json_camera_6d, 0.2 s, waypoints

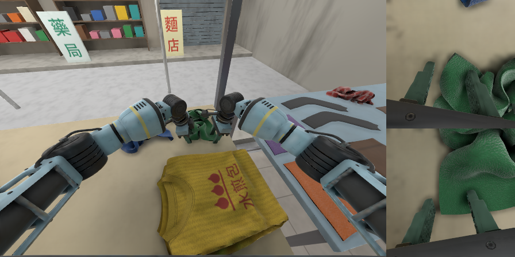R 102 42 643, -22 67 71, -19 -74 65, 44. L -18 41 642, 24 60 76, 3 -79 61, 44. Base. Head 0 45. Camera 1300, 0 -71 -71
{"right": {"position": [0.102, 0.042, 0.643], "rotation": [-0.957, -0.004, -0.289, -0.192, -0.738, 0.647], "gripper": 0.044}, "left": {"position": [-0.018, 0.041, 0.642], "rotation": [-0.969, 0.131, 0.208, 0.025, -0.788, 0.615], "gripper": 0.044}, "base": [0.000, 0.000, 0.000], "head": [0.000, 0.785]}

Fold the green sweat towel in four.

{"right": {"position": [0.101, 0.044, 0.646], "rotation": [-0.957, -0.004, -0.289, -0.192, -0.738, 0.647], "gripper": 0.044}, "left": {"position": [-0.017, 0.043, 0.644], "rotation": [-0.969, 0.131, 0.208, 0.025, -0.788, 0.615], "gripper": 0.044}, "base": [0.000, 0.000, 0.000], "head": [0.000, 0.786]}
